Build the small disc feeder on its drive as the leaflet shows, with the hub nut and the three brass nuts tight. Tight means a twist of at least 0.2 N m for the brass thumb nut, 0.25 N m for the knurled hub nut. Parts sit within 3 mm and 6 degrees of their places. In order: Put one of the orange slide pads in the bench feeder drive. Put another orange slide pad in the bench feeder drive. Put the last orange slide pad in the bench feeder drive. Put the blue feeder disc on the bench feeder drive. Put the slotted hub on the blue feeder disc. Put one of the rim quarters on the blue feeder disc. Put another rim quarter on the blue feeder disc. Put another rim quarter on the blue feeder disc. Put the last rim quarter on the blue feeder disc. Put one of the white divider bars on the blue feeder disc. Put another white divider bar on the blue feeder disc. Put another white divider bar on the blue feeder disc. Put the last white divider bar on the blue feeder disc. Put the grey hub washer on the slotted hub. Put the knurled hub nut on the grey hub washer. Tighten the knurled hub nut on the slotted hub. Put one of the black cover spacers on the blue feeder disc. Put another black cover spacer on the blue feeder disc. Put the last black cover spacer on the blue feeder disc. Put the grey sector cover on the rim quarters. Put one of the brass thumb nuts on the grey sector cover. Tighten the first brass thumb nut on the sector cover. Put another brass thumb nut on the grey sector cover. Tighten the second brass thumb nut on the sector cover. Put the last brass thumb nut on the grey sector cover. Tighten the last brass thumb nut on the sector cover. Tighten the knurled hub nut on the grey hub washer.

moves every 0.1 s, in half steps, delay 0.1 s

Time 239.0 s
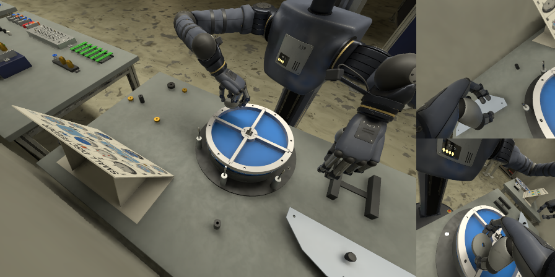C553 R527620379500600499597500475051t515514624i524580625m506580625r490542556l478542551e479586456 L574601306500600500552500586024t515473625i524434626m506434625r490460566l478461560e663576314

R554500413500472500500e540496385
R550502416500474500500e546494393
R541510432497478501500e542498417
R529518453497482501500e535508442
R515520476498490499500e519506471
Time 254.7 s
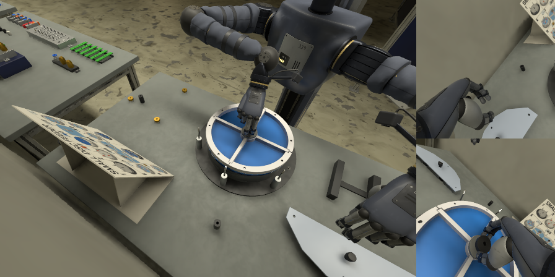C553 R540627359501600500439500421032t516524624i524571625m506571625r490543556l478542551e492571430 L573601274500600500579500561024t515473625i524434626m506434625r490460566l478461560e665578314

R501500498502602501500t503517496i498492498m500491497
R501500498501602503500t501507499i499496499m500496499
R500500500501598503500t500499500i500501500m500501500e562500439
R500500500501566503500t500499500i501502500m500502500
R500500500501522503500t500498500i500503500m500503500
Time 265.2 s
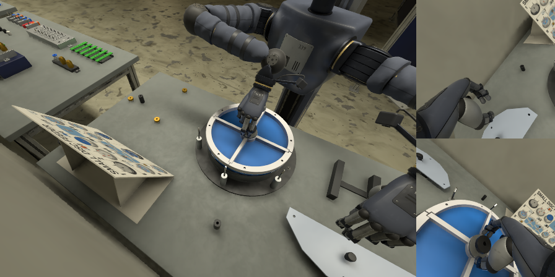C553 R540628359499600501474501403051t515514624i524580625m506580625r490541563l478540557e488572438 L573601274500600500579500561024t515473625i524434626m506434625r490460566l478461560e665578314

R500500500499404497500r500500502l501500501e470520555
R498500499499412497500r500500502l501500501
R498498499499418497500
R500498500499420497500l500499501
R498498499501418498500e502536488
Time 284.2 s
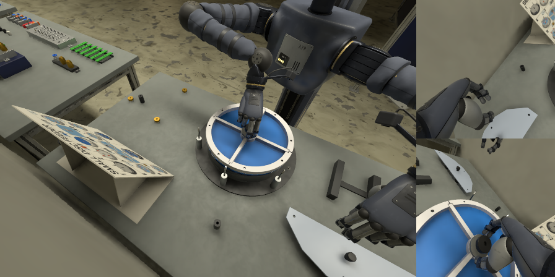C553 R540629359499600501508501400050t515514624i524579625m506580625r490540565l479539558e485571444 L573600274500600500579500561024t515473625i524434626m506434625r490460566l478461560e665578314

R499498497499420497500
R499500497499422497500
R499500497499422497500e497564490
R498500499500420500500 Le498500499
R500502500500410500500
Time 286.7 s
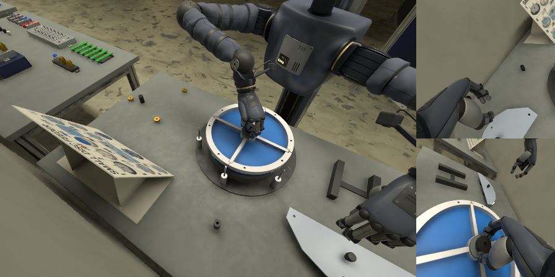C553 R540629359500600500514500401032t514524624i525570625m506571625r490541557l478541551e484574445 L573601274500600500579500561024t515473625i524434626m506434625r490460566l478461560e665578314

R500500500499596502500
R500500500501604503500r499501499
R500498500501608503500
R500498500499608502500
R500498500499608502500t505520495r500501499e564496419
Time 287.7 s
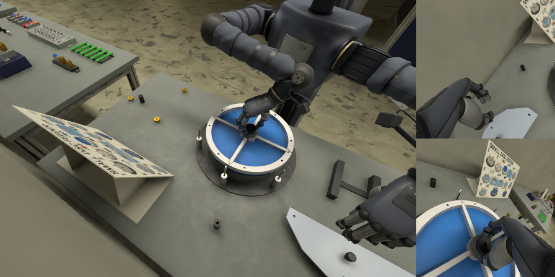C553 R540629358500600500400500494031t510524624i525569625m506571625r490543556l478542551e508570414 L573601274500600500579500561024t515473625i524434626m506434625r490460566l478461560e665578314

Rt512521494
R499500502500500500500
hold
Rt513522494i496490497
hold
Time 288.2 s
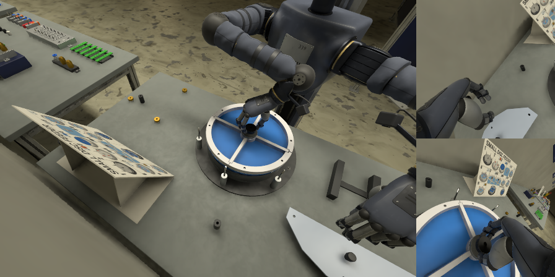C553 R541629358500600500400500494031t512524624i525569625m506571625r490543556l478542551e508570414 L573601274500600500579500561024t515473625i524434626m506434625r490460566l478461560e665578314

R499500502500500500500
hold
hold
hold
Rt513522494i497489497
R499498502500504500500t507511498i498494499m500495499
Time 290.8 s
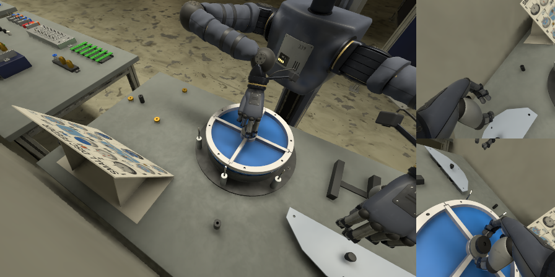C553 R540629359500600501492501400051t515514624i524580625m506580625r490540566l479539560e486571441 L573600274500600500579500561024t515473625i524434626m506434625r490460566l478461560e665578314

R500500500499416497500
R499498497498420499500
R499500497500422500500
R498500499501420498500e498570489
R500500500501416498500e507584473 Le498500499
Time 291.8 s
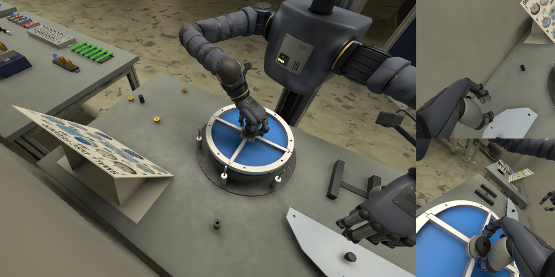C553 R540628359500600500584500445051t515514624i524580625m506580625r490540566l479539560e485588441 L573601274500600500579500561024t515473625i524434626m506434625r490460566l478461560e665578314

Rt500512500i500488500m500488500
Rt500512500i500488500m500488500
Rt500501500i500499500m500500499
Rt501512496i499495498m500496497r500500498l500501498
Rt502524493i498490497m500490496r500500497l501500497
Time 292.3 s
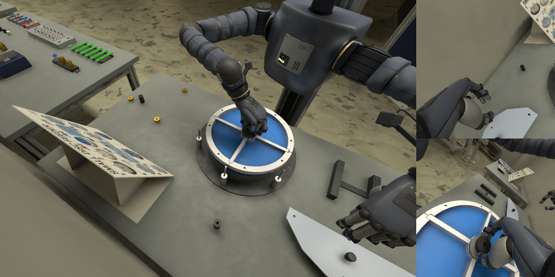C553 R540628359500600501583500445034t515522624i524571626m506572625r490540566l479539559e485588441 L573601274500600500579500561024t515473625i524434626m506434625r490460566l478461560e665578314

Rt503529490i498486496m500487495r500500497l501500497
Rt503527491r500500497l501500497
Rt503525492i498485496m500486496r500500497
Rt503519495i499488497m500489497r500500497l500500498
Rr500500497l500500498
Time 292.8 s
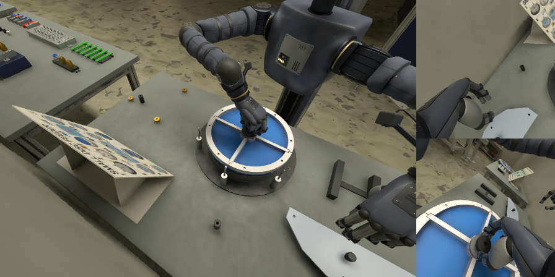C553 R540629359500600500583500445032t515524624i524571625m507571625r490540560l479539554e485588441 L573601274500600500579500561024t515473625i524434626m506434625r490460566l478461560e665578314

Rt503520495l500500498
Rr500501497l500501498
R499500502500508500500
R501500503500522500500
R501500503498534499500r499501499l500501499
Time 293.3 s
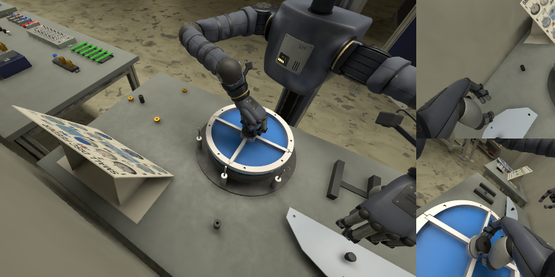C553 R540629359500600501579500439032t514523624i525570625m507571625r490541557l479540552e484587442 L573601274500600500579500561024t515473625i524434626m506434625r490460566l478461560e665578314

R501500503498538499500t504524493i498488497m499488496
R502500501500538500500t506527491i498488497m499486495r500502499l500501499
R500500500500538500500t509530490i497486497m499484495
R500500500500538500500t512530490i497487497e496472511
R498498499500538500500t514530490m498483494
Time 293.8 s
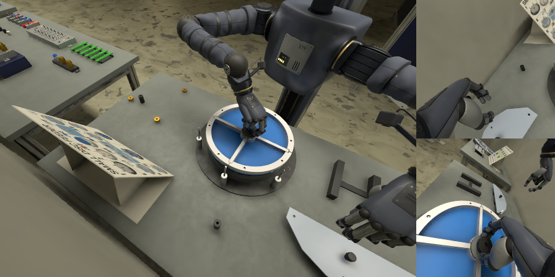C553 R541629359500600500554500416030t508524623i525567625m508572625r490543556l478542551e483582446 L573601274500600500579500561024t515473625i524434626m506434625r490460566l478461560e665578314

R497500497500540500500t515530490
R497500497500540500500
R496500499499540502500t516529490i497489496
R496500499501540503500
R494500498502542501500t517528491i497490497m498483494e509478486
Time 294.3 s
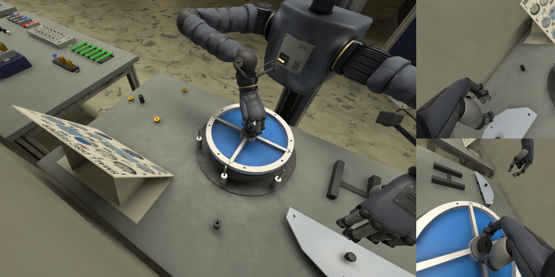C553 R541629359500600500523500403030t509524624i524567625m507572625r490543556l478542551e483577445 L573601274500600500579500561024t515473625i524434626m506434625r490460566l478461560e665578314

R494500498500542500500
R494498498499542502500t517529490
R492500497500542500500
R492500499502542501500
R492498499501542503500
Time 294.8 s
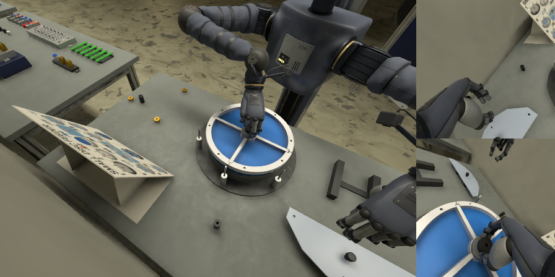C553 R542628359501600500489500401028t517526624i524566625m507573625r490543556l478542551e486574441 L574601274500600500579500561024t515473625i524434626m506434625r490460566l478461560e665578314

R490500499501534503500t510525491i498490497m498481493
R487500502501520503500t499516495i499491497m498480493
Rt490507498i500495498m499487496
R484498509t489503499i500498499m499490497
Rt489501500i500499500m499491497
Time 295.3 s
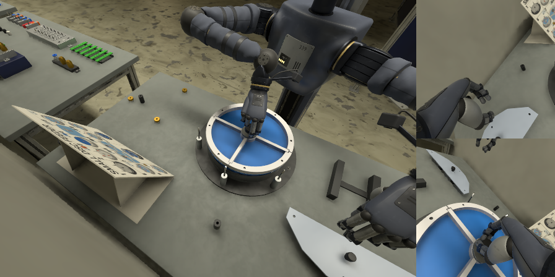C553 R543628358500600500475500403009t528541620i523561623m507570625r490543556l478542551e488573437 L574601274500600500579500562024t515473625i524434626m506434625r490460566l478461560e665578314

R482500509t491499500i500501500m499492497l500500501
R480500510502504501500t490489503i500508501m499499499r500499502l501498502
Rt491477505i501515502m499507500r500498505l501498504
Rt491474505i501516502m499509500r500498509l501498507
R484502509502502501500t489475503m500509500
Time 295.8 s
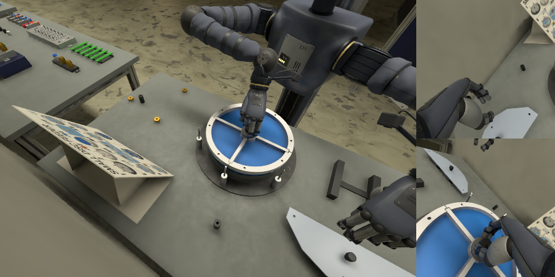C553 R541628358500600500473500404039t523522624i524576625m506576625r490540562l479539556e487573438 L573601274500600500579500561024t515473625i524434626m506434625r490460566l478461560e664578314

R494502504500502500500t489486500i500504500m500504500
Rt495497500l500500502
R505500498t498503500r500500501l500500501 L505500498
hold
hold
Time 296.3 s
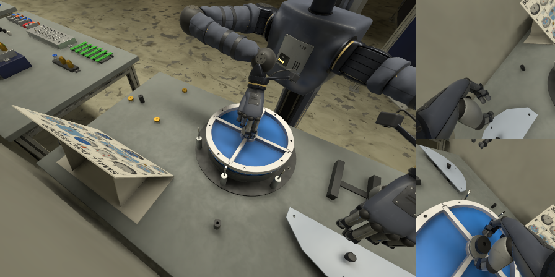C553 R540628359500600500472500404052t514513625i524579625m506580625r490540566l479539560e487573438 L574601274500600500579500561024t515473625i524434626m506434625r490460566l478461560e665578314

L497500501
R499500502 L497500501
R499500502500494500500
R499500502500460500500e486502527
R499500502500426500500
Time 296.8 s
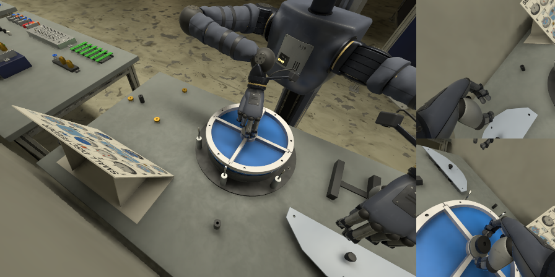C553 R540629359500600500484500401052t514513625i524579625m506580625r490540566l479539560e486574440 L573601274500600500579500561024t515473625i524434626m506434625r490460566l478461560e665578314

R497500501500416500500e483508536
R498500499501418498500
R499498497501420498500
R501498498498420499500
R498498499498430499500
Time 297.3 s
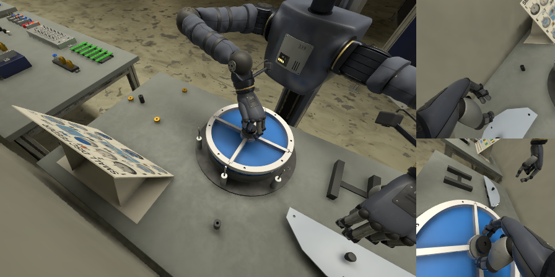C553 R540628359499600500562500421052t514513625i524580625m506580625r490540566l479539560e483579445 L573601274500600500579500561024t515473625i524434626m506434625r490460566l478461560e665578314

R499500502499460497500
hold
R500500500
R500500500499500502500t501505500i500494500m500494500
Rt501511500i500488500m500488500
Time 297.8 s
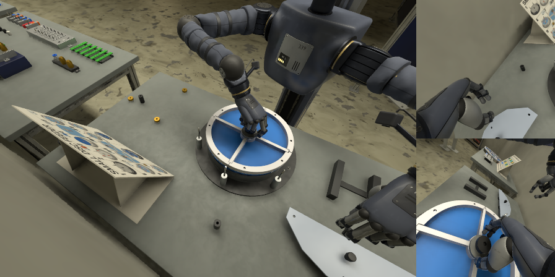C553 R540628359500600500570500429049t515514625i524578626m506579625r490540566l479539560e483583444 L573601274500600500579500561024t515473625i524434626m506434625r490460566l478461560e665578314

Rt500512500i500488500m500488500
Rt500510500i500494500m500495500
Rt500503499i499497499m500498499
Rt501515496i498492498m500493497r500500497l500501498
Rt502526491i498486496m500487495l501500497
Rt503529490i498484495m499485494r500500497l501500497
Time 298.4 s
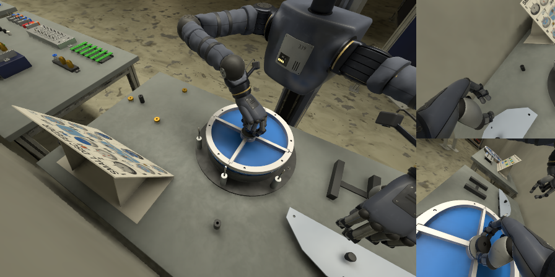C553 R540629359500600500570500429033t515523625i524570626m506571625r490540564l479539558e483583444 L573601274500600500579500561024t515473625i524434626m506434625r490460566l478461560e665578314

Rt503530490i498482495m499483494r500500497l501500497
hold
Rr500500497l500500498
Rr500500497l500500498
hold
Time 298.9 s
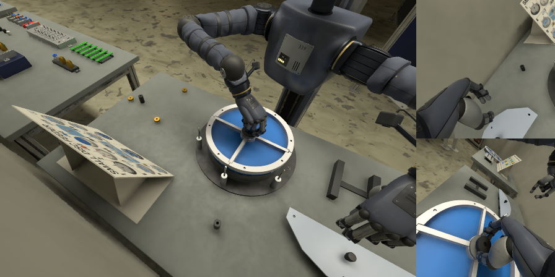C553 R540629359500600500570500429031t515524624i524569625m506571625r491540560l479539554e483583444 L573601274500600500579500561024t515473625i524434626m506434625r490460566l478461560e665578314

R497498501500506500500t502530490r499501497l500501498
R499498502500518500500
R499498502500530500500
R499498502500536500500t504529491i498484496m500484495r500501499l500501499
R498498499500538500500
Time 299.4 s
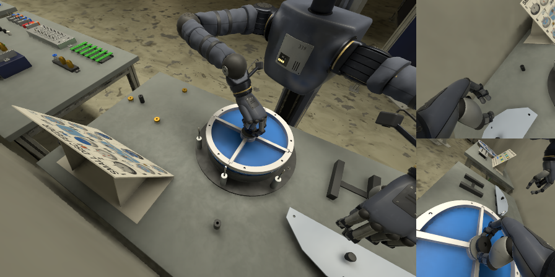C553 R541629359500600500559500419031t512524624i524568625m506571625r490541557l479540552e483580446 L573601274500600500579500561024t515473625i524434626m506434625r490460566l478461560e665578314

R498500499500540500500t508527491i497486496r500502499l500501499
R498498499500540500500t511525492i497488496m499485494
R496498499500540500500t513524493i497489497m499485495
R494498498500540500500t516523494i497490497m499486495
R494498500499542502500t518523494
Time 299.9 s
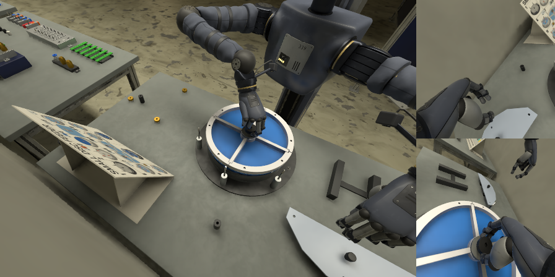C553 R541629359501600500525500403030t505524623i526566625m507571626r490543556l478542551e484575445 L573601274500600500579500561024t515473625i524434626m506434625r490460566l478461560e665578314

R494498500499542502500t520522494
R492498497500542500500t521522494
R491498497499538502500m498484495e510482484
R485498499501526503500t506522493i497492497m498482494
R483498500t497515495i498492497m499481493
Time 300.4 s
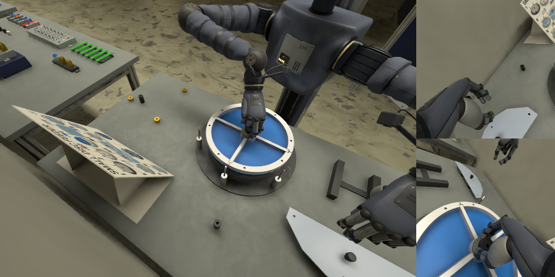C553 R543629359501600499498500400017t526534622i524562624m506571625r490543556l478542551e486572441 L574601274500600500579500562024t515473625i524434626m506434625r490460566l478461560e665578314

Rt493510498i498492498m499480493
Rt493509498m499482494
Rt495507498i499496499m499488496
Rt499502499i500500499m500497499
R479500505t501500499i500502499m500501499
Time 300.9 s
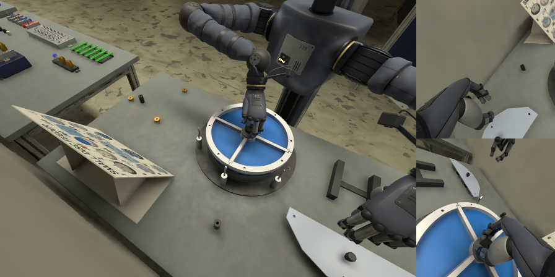C553 R543629359501600500496500400018t526534622i524562624m507572626r490543556l478542551e486572441 L574601274500600500579500561024t515473625i524434626m506434625r490460566l478461560e665578314

Rt500498500i500503500m500502500
R480498502499506502500t499496500i499503500m500502500
Rt496493501i499504500m500504500r500500501l500500501
Rt491483502i500512500m500510499r500498504l500499504
Rt486480502i499513500m500506499r500499503l500499503
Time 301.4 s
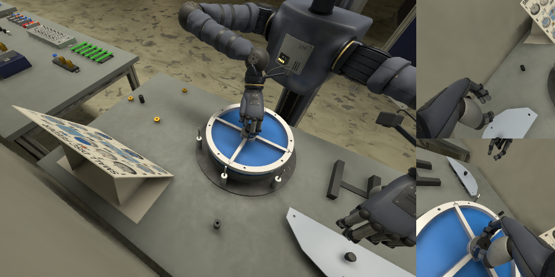C553 R540628359500600500493500400042t524521623i525575625m507581625r490542559l478541553e486572442 L573601274500600500579500561024t515473625i524434626m506434625r490460566l478461560e664578314

Rt485483501i499511500m500501500r500498506l501498505
Rt493495500i499503500l500500503
Rt499502500i500499500r500500504l500500503
R502500501r500500502
Rr500500502
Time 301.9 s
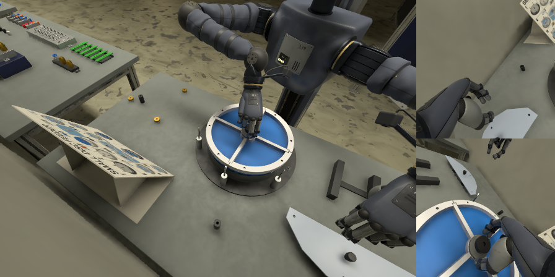C553 R540628359500600500493500400051t515514624i524580625m507580625r490540565l478540558e486572442 L573601274500600500579500561024t515473625i524434626m506434625r490460566l478461560e664578314

Rl501500501
R501502503r500500501
Rr500500501
Rl500499501
hold
R500498500
R500484500 L501492515
R500462500 L502484537
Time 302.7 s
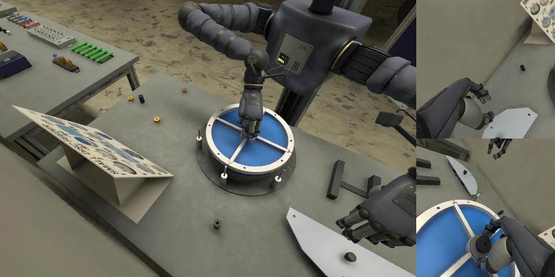C553 R540628359500600500493500400051t515514624i524580625m507580625r490540566l478539559e486571442 L573601275500600500579500562024t515473625i524434626m506434625r490460566l478461560e665578314

R499448502 L502484562
R499444502 L503492584
R500460500 L502498592
R500484500501502498500 L502500592503502499500
L502504579503502499500
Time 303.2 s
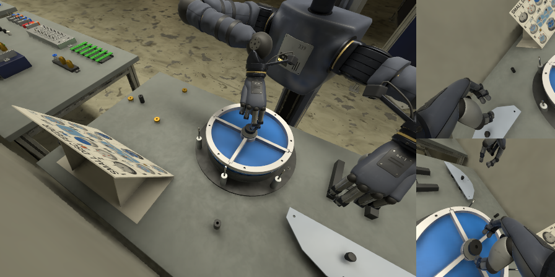C553 R540617359500600500493500400051t515514624i524580625m507580625r490540566l478539559e486566443 L574598294500600499579501561024t515473625i524434626m506434625r490460566l478461560e668579316

R500500500500500500500 L502506562
R500500500 L501508539
L502510520
L499510508
hold
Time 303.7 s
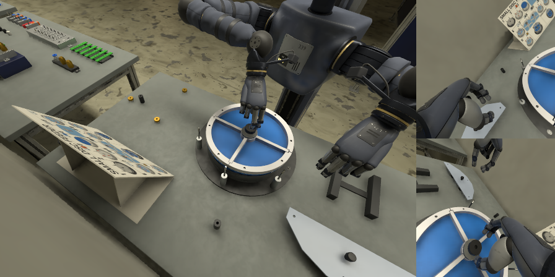C553 R540617359500600500492500400051t515514624i524580625m507580625r490540566l478539559e486566443 L574600306500600500579500561024t515473625i524434626m506434625r490460566l478461560e669580316

hold
hold
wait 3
R498500499
hold
hold
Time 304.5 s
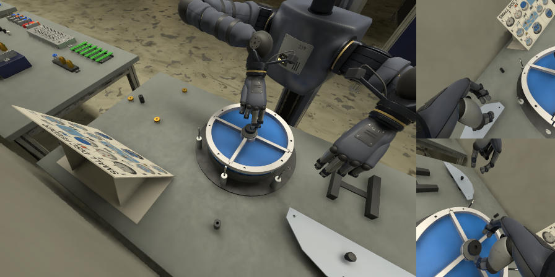C553 R540617359500600500492500400051t515514624i524580625m507580625r490540566l478539559e486566443 L574601306500600500579500561024t515473625i524434626m506434625r490460566l478461560e669580316

hold
B500500497
B500500489
R500500500 B500500477
B500500466
L497500503 B500500456
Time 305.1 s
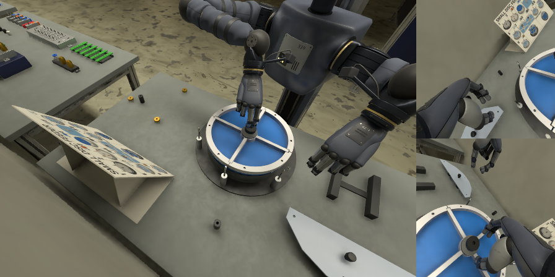C553 R535617363500600500486500401051t515514624i524580625m507580625r490540566l478539559e487566450 L566601308500600500583500556024t515473625i524434626m506434625r490460566l478461560e661580313

R497500503 B500500448
L497500501 B500500440
B500500434
B500500428
B500500424
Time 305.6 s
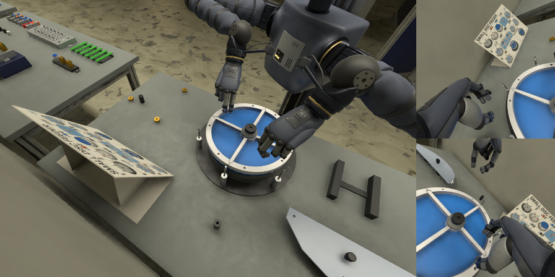C553 R517617385500600500461500408051t515514624i524580625m507580625r490540566l478539559e491566478 L532601324500600500595500533024t515473625i524434626m506434625r490460566l478461560e630579304

B500500421
B499500421
B499500421
L501498503 B500500422
B500500425
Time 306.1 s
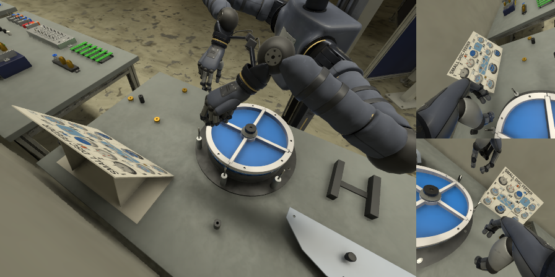C553 R505617411500600500438500421051t515514624i524580625m507580625r490540566l478539559e507566511 L503601348500600500600500506024t515473625i524434626m506434625r490460566l478461560e588579303

B500500430
L501500498 B500500436
B500500444
B500500452
L503500499 B500500461
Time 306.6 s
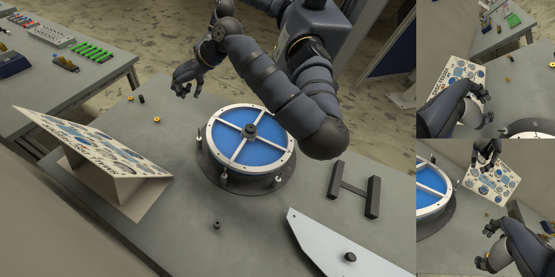C553 R500617435500600500422500438051t515514624i524580625m507580625r490540566l478539559e525566532 L484601375500600500599500483024t515473625i524434626m506434625r490460566l478461560e556579312

B500500471
R501498498 B500500482
L501500496 B500500492
R501500496 B506500498
B518500501
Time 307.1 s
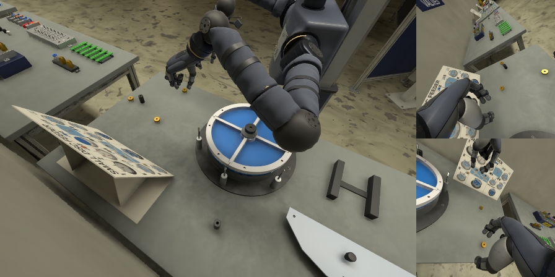C553 R499617442500600500418500443051t515514624i524580625m507580625r490540566l478539559e530566537 L480600382500600500597500477024t515473625i524434626m506434625r490460566l478461560e548580315

B532500502
B544500503
B554500502
B559500502
B561500502
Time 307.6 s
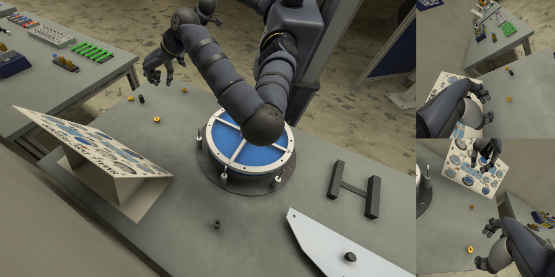C553 R472617448500600500418500442051t515514624i524580625m507580625r490540566l478539559e506566542 L453601388500600500597500478024t515473625i524434626m506434625r490460566l478461560e524580320

B559500502
B554500502
B546500501
B535500501
B521500501
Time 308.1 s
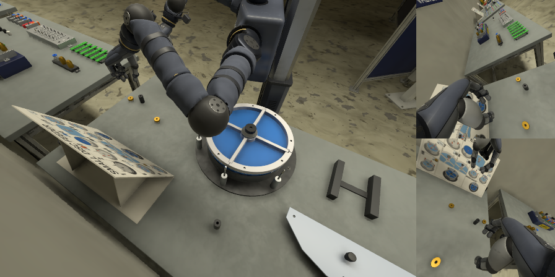C553 R448617453501600500419500442051t515514624i524580625m507580625r490540566l478539559e479566548 L429601393501600500598499478024t515473625i524434626m506434625r490460566l478461560e499580326

hold
B501500504
B499500511
B499500521
B500500529
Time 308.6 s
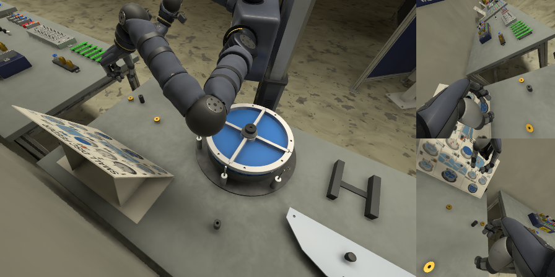C553 R447617448500600500421500438051t515514624i524580625m507580625r490540566l478539559e474566545 L431601388500600500598500483024t515473625i524434626m506434625r490460566l478461560e502580324

R499500497 L501500496 B500500537
B500500544
B500500551
B500500558
B500500564
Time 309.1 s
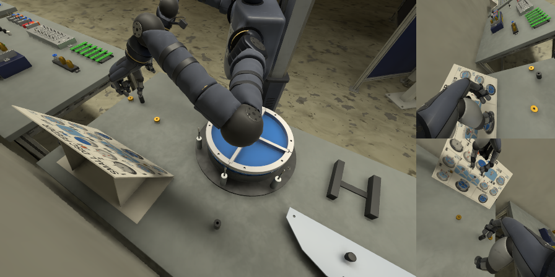C553 R450617428500600500434500425051t515514624i524580625m507580625r490540566l478539559e460566530 L446601365500600500600500501024t515473625i524434626m506434625r490460566l478461560e526580317

R501500498 L501500498 B500500569
B500500573
B500500577
B500500579
B500500581
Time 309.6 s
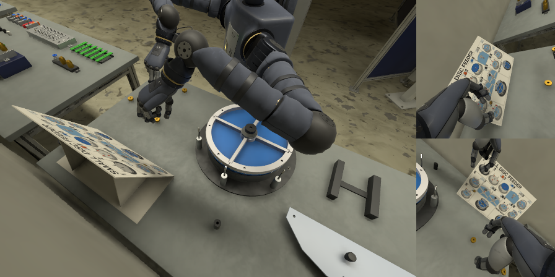C553 R461617402500600500455500410051t515514624i524580625m507580625r490540566l478539559e443566500 L473601341500600500596500527024t515473625i524434626m506434625r490460566l478461560e565580314

B500500583
B500500584
B500500583
B501500582
B501500580
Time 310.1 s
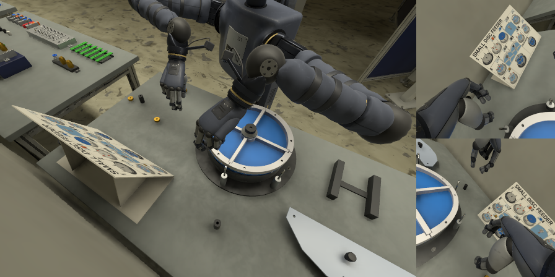C553 R482617375500600500485500401051t515514624i524580625m507580625r490540566l478539559e434566463 L512601321500600500584500555024t515473625i524434626m506434625r490460566l478461560e608580324

B500500577
B500500572
B500500568
B500500563
B500500557
